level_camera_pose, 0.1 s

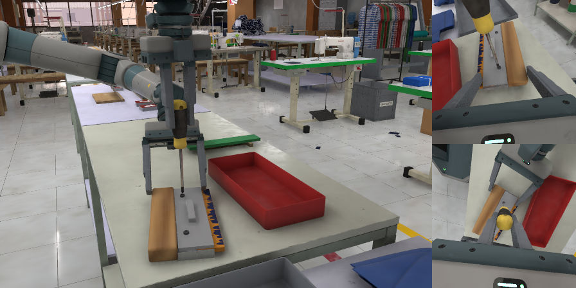R -77 193 746, 0 100 0, 88 0 47, 31. L -96 353 779, 10 64 -76, -99 1 -13, 111. Base. Camera 389, -1 31 95, 100 2 0
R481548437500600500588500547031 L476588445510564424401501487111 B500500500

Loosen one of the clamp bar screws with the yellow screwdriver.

R481548437500600500588500547000 L476588445510564424401501487107
